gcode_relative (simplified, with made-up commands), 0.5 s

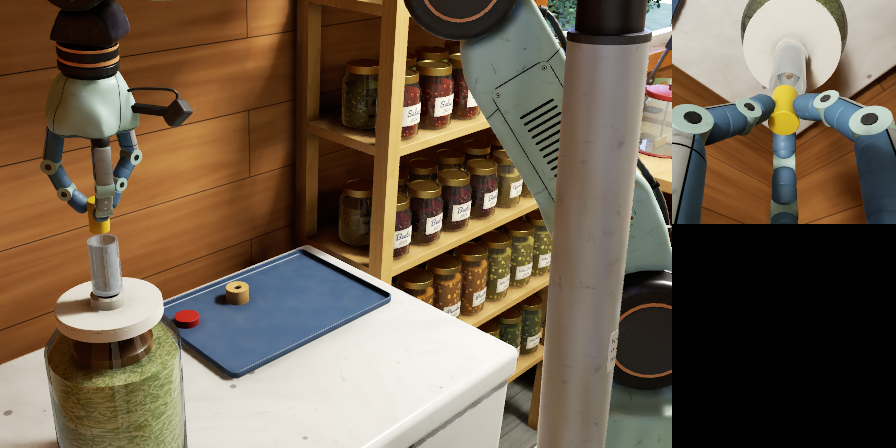R 457 333 1220, 10 -1 -99, -20 98 -3, 16, tips 0 -16 145, 14 8 146, -14 8 146. Base. Camera -279 697 1562, 64 -64 -42, -70 -72 3

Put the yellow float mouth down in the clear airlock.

G91 G1 X-1.9 Y-0.6 Z-14.0 A0.0 B0.0 C0.0 S1.2
